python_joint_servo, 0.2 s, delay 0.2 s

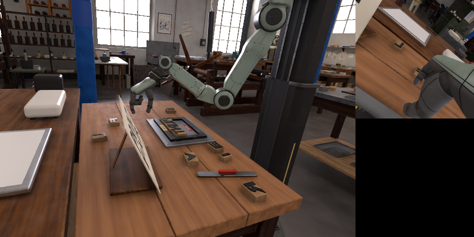R joints 22 16 106 18 -89 -25, 625 -129 77, 0 1 -100, 99 15 1, 35, tips 19 19 149, 20 93 150, 8 52 90, -13 49 80. Torso joints 683. Base. Camera 737 877 403, -28 -90 -34, -96 27 8
arm.servo_j([0.378, 0.278, 1.852, 0.316, -1.551, -0.435])
arm.gripper.move(0.035)
arm.move_thumb(0.019, 0.019, 0.149)
arm.move_index(0.020, 0.093, 0.150)
arm.move_middle(0.008, 0.052, 0.090)
arm.move_ring(-0.013, 0.049, 0.080)
torso.move(0.683)
base.move(0.000, 0.000, 0.000)

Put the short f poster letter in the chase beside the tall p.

arm.servo_j([0.428, 0.516, 1.437, 0.505, -1.504, -0.438])
arm.move_thumb(0.020, 0.019, 0.149)
